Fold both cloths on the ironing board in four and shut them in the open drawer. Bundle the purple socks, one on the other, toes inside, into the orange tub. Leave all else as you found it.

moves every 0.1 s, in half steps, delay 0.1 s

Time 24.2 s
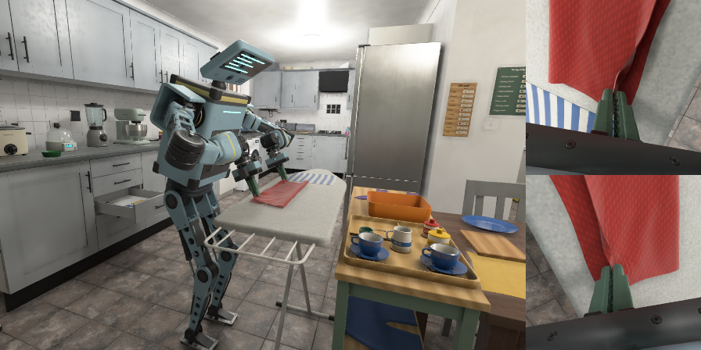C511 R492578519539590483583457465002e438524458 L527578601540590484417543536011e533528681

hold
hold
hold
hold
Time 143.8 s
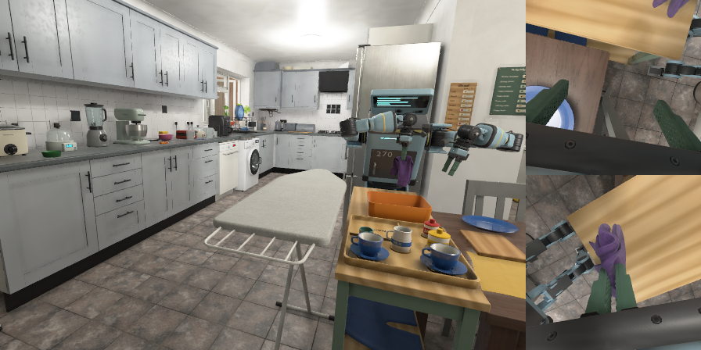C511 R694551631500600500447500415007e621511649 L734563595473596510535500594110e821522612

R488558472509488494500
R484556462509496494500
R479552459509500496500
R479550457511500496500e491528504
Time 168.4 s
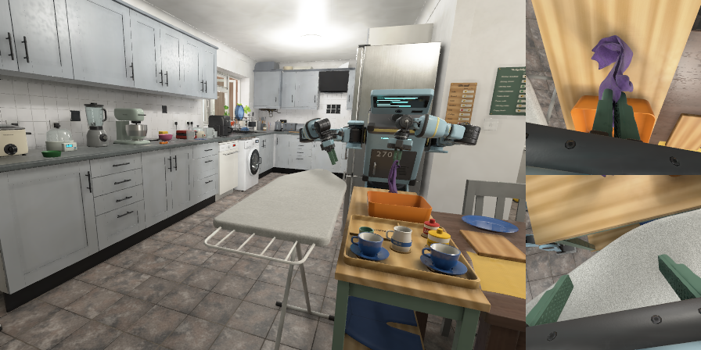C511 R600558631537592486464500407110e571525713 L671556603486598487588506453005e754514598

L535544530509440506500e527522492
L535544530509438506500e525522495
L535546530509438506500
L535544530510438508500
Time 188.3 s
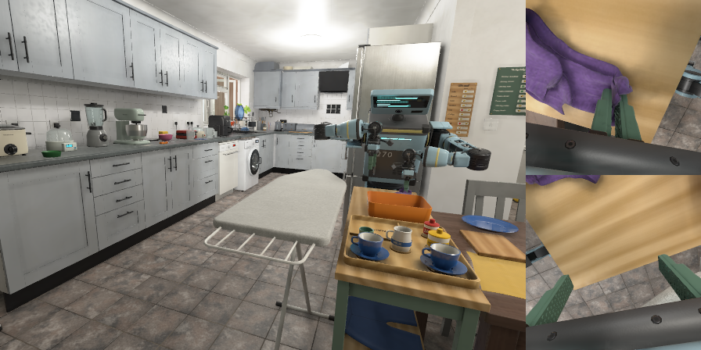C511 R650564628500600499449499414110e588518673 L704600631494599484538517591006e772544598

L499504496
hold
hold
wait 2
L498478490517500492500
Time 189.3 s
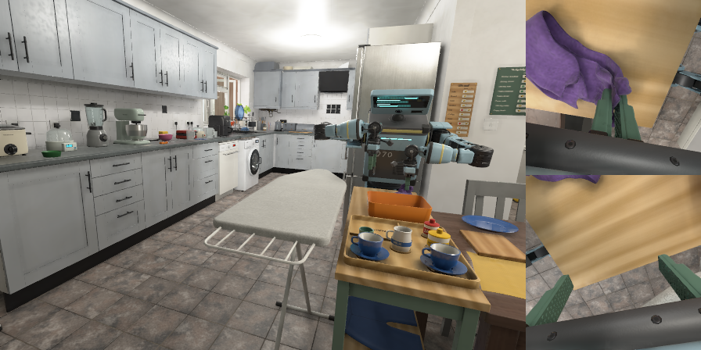C511 R650564628500600499449499414110e588518673 L703592627502600504539496592006e774539597

L485452456530502488500
L483472448532500485500
L481492445532500485500
L484518450528502488500e464506503
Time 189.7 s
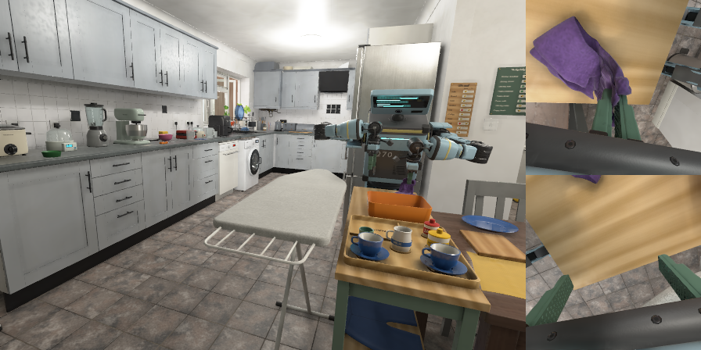C511 R650564628500600499449499414110e588518673 L700582617512595527537470588006e769535597

L488536460521502492500e468498503
L490544469511500494500e474500503
L493542477504500497521
L498528488
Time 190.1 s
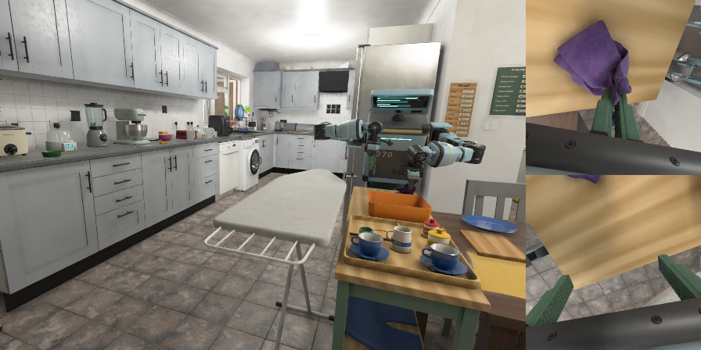C511 R650564628500600499449499414110e588518673 L697588608519588543536453581006e762536597

L499510496
hold
L497500496495500503500
L489492478476500511500
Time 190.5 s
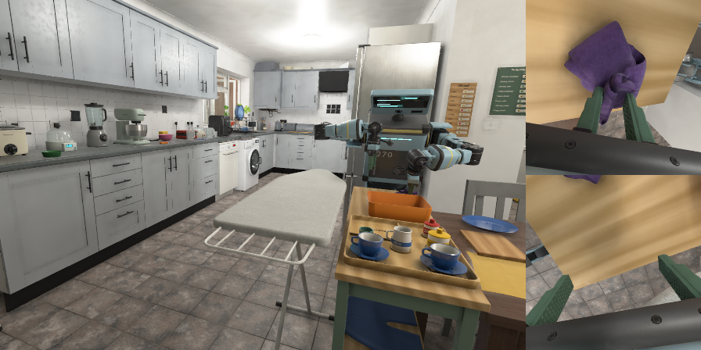C511 R650564628500600499449499414110e588518673 L696592607519588543536453581027e761538598

L481478459455498519540
L486448470449492521540
L496424493455482517540e539442492
L504436507469462510540e532452496
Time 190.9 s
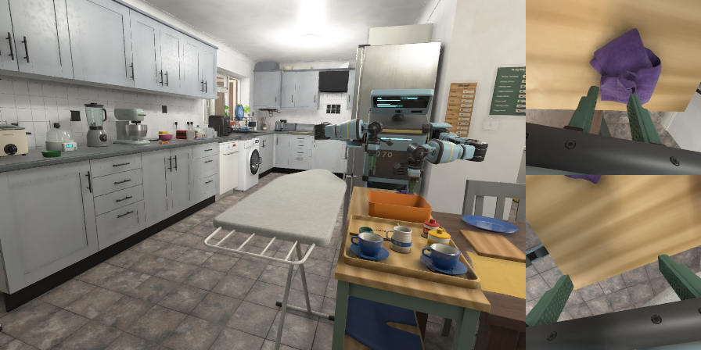C511 R649564628500600499449500414110e588518673 L694586601508598518537481591045e766532597

L505462515486444503540
L506478517496436501536
L506482517498434500500
L506482517498434500500
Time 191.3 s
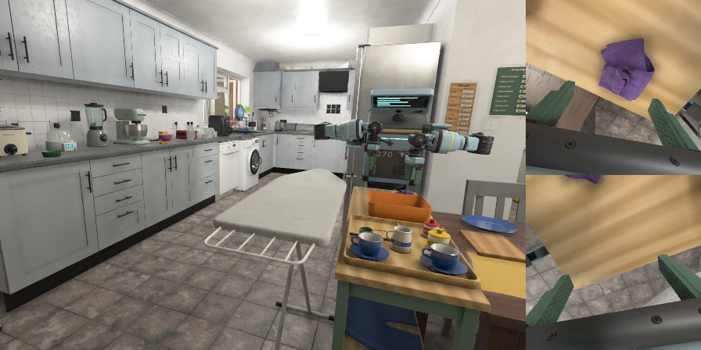C511 R649564628500600499449500414110e588518673 L695575604501600503495497600109e771524596

R500500500 L506482519500434500500e500484500
L506482517500434498500
L506482517498434498500
L506482517498434500500
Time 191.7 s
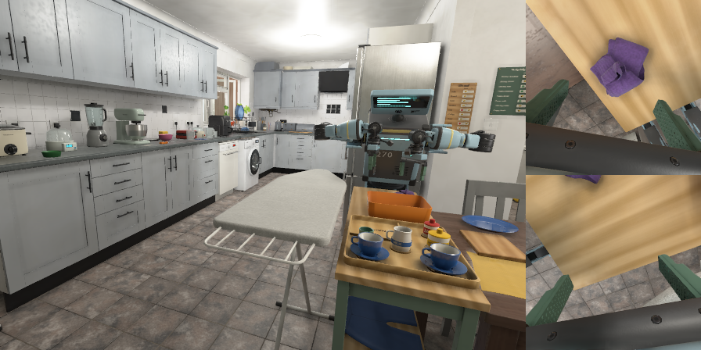C511 R649564628500600500449500414110e588518673 L696572607500600502453498588110e771522596

L506484517498436500500
L505486515498446500500
L502488512500458500500e500488500
L501494506500476500500e500490500
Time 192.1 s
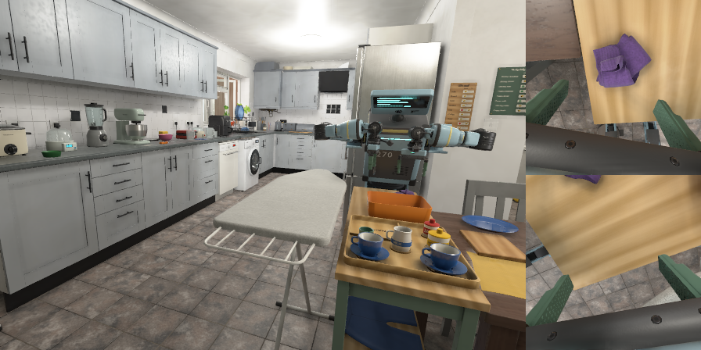C511 R650564628500600499449499414110e588518673 L697568611500600500419500558110e772520596

hold
hold
L500500500
L500504500498500500500
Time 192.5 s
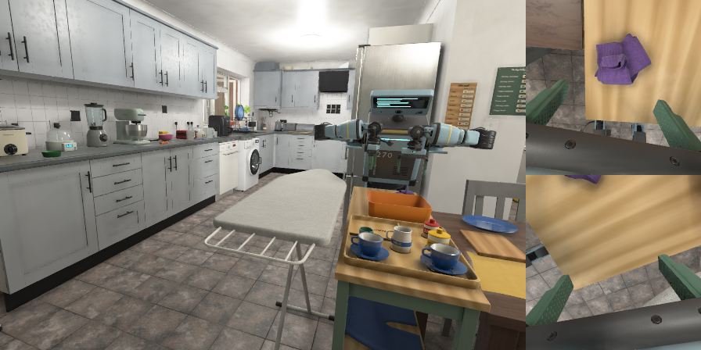C511 R649564628500600499449499414110e588518673 L697567612500600500413500549110e772519596

L494528501487506509500
L488552502477512517500
L488568502471514518500
L488572502473514518500
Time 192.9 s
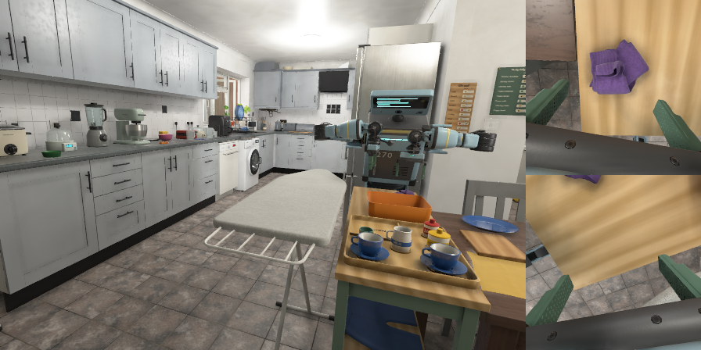C511 R649564628500600499449499414110e588518673 L695575612492599488416500554110e773522596

L491564504482510514500
L495554503489504508500e504524501
L498550500
L498550500
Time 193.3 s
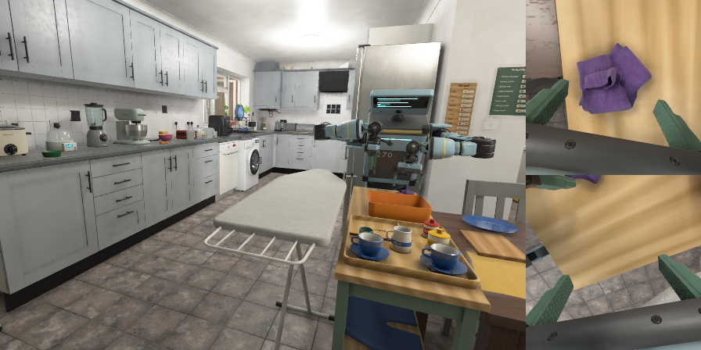C511 R650564628500600499449499414110e588518673 L694589613483596477419500559110e774529596

L500552500
L500544500
L500526500
L500508500
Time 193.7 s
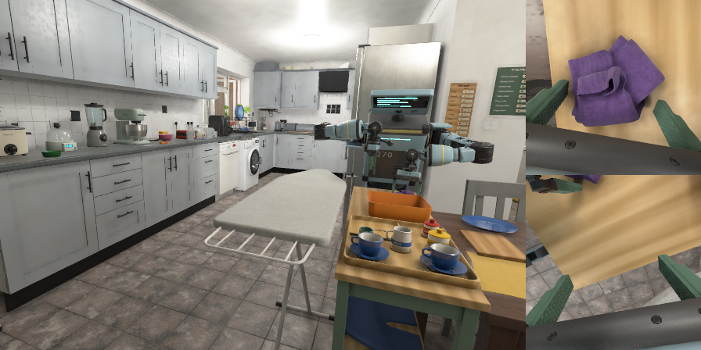C511 R649564628500600499449499414110e588518673 L694599613483596477419500559110e774536597

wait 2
L500502500500502500480
L500502500500502500460
L500502500500500500500
hold
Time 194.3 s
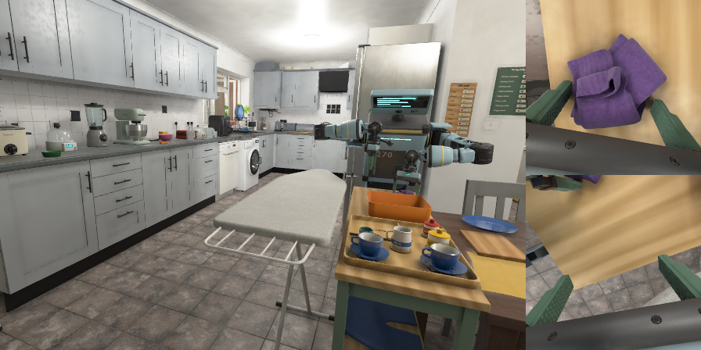C511 R649564628500600499449499414110e588518673 L694600613483596477420500559094e774536597

hold
hold
hold
L500500500500500500490
L500500500500500500490
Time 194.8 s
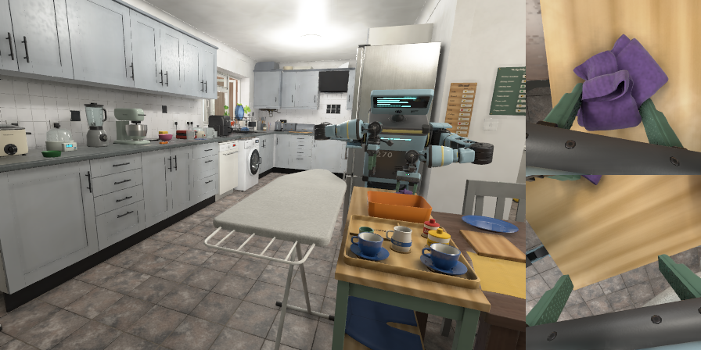C511 R649564628500600499449499414110e588518673 L694600613483596477419500559070e774536597

L500500500500500500490
L500500500500500500490
hold
hold
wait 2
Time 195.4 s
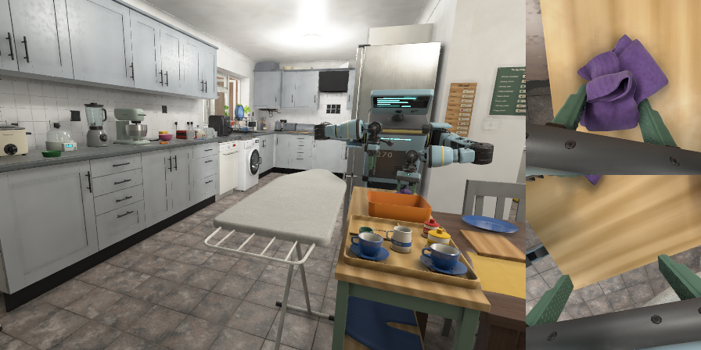C511 R649564628500600499449499414110e588518673 L694600613483596477419500559058e774536597

hold
hold
L500500500500500500490
L500500500500500500490
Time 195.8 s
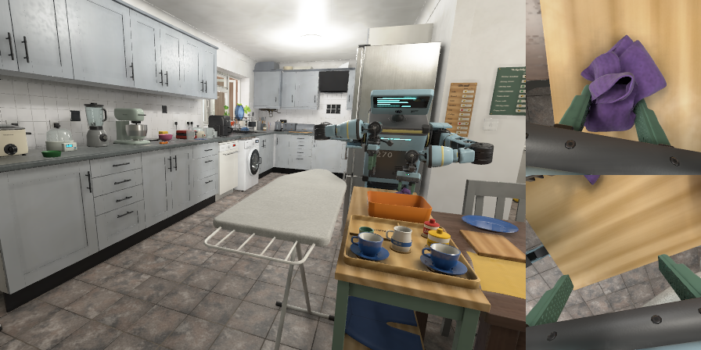C511 R649564628500600499449499414110e588518673 L694600613483596477419500559043e774536597

L500500500500500500491
hold
hold
hold
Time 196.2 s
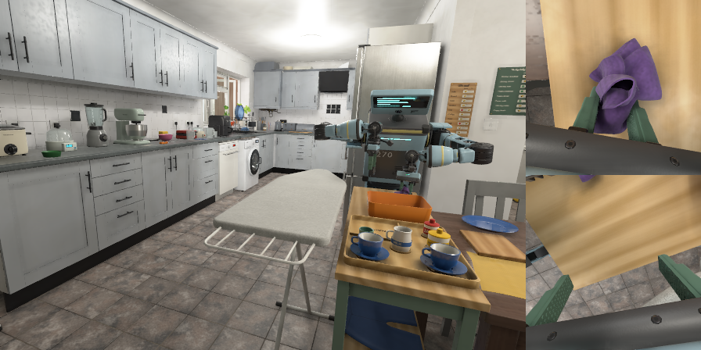C511 R649564628500600499449499414110e588518673 L694600613483596477419500559032e774536597

L500500500500500500490
L500500500500500500490
L500502500500500500497
hold
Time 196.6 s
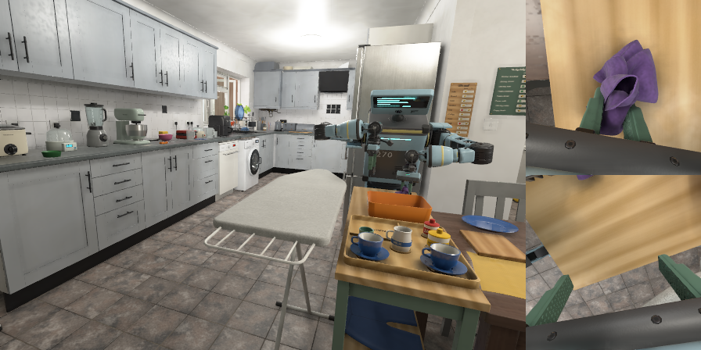C511 R649564628500600499449499414110e588518673 L694599613483596477419500559021e774536597

hold
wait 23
L497468495
L494434489
L491416486e495448497
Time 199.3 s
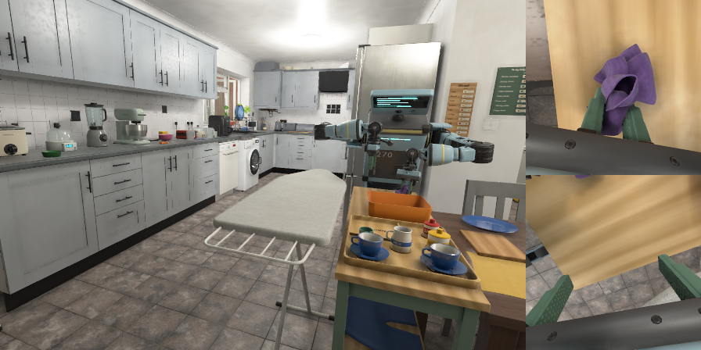C511 R649564628500600499449499414110e588518673 L693595612482596477419500559021e774535597

L491416484e497442496
L484420473
L475430458498498500500
L459444437498496500500
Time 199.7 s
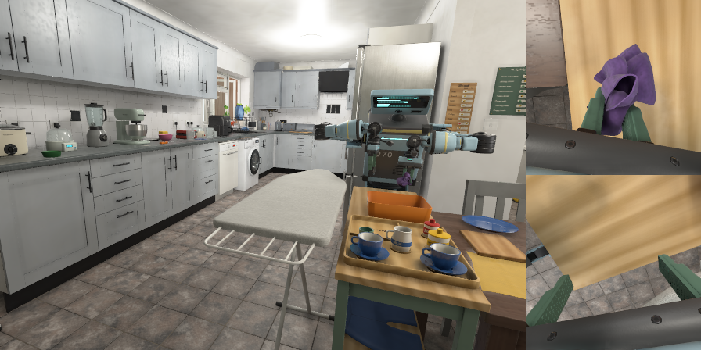C511 R649564628500600499449499414110e588518673 L690577607482596476419500559021e773524596

L449462421498494500500
L445480413496494503500
L443490410495496503500e454496503
L442496408496496501500e450494506
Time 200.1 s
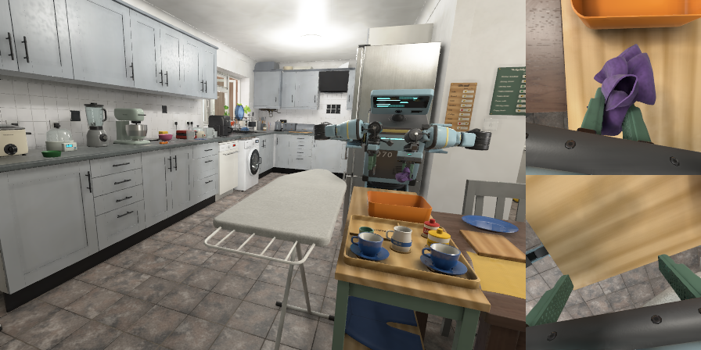C511 R649564628500600499449499414110e588518673 L679570590482595474417500556021e766520596

L442496408496494503500e447496509
L442496408495494503500
L443500410495494503500
L446502415
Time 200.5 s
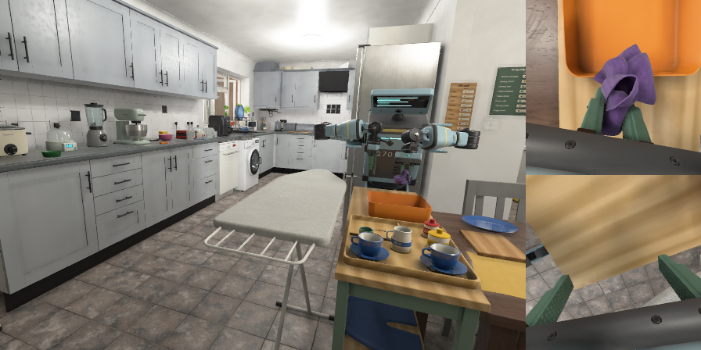C511 R649564628500600499449499414110e588518673 L667569569482594471415500553021e754519598

L449506419496496501500
L455524430494496501500
L464548442496496501500
L477566458
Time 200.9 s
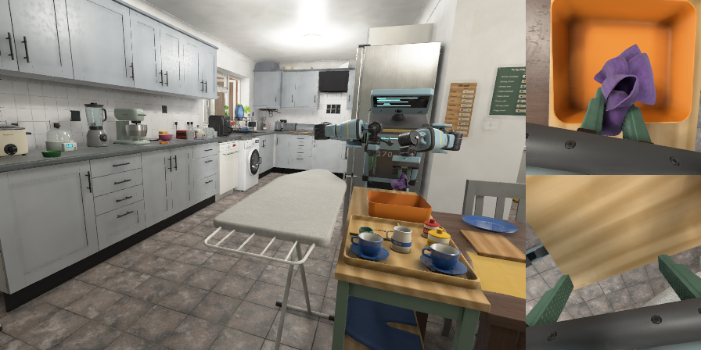C511 R649564628500600499449499414110e588518673 L657572553482593469413500550021e737522604

L487576476
L495578485496500501500
L496576489
L499566494
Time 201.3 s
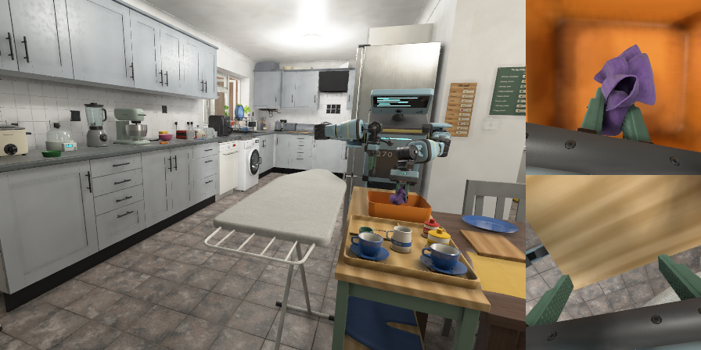C511 R649564628500600499449499414110e588518673 L654588548483593468413501549021e727530610

L498552498
L500532498
hold
L500502500
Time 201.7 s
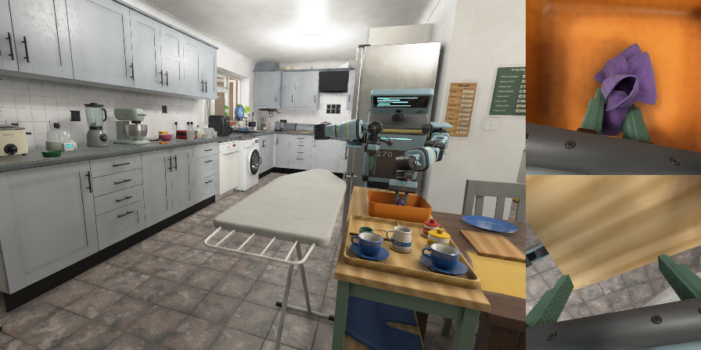C511 R649564628500600499449499414110e588518673 L654598547482593467413501549021e723536613

hold
L500500500500500500540
L500500500500500500540
L500500500500500500540
L500500500500500500540
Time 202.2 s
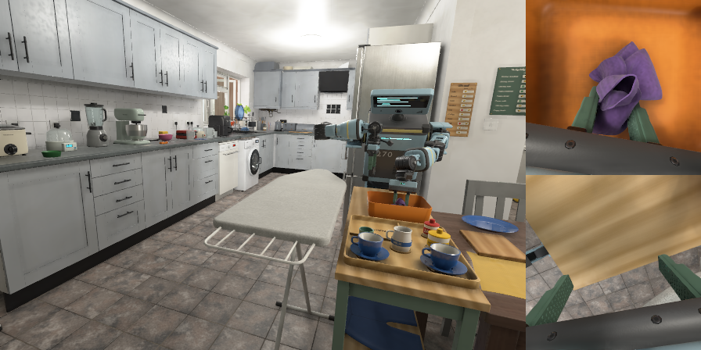C511 R649564628500600499449499414110e588518673 L654598547482593467413501549040e723536613

L500500500500500500537
hold
hold
hold
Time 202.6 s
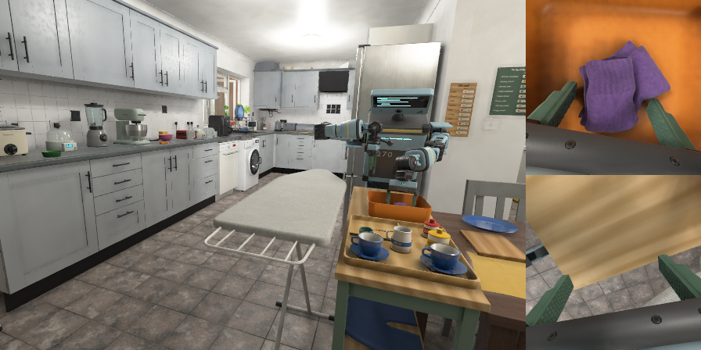C511 R649564628500600499449499414110e588518673 L654598547482593467413501549092e723536613

hold
L500476502
L501442504e526466476
L505420505e531452471
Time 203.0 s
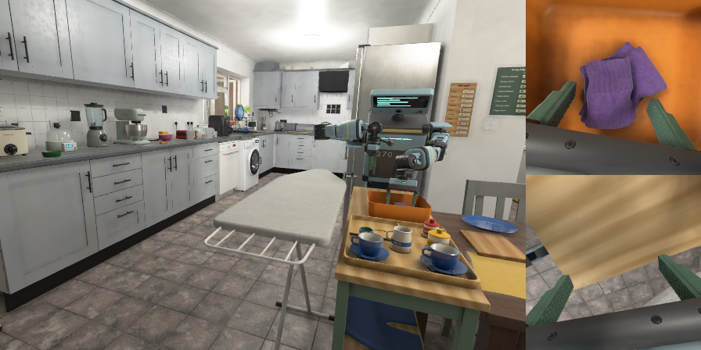C511 R649564628500600499449500414110e588518673 L654594547482593467413501549092e724535612

L506414509502500500518
L511410514504498499500
L519410525506498499500
L534410538509496496500
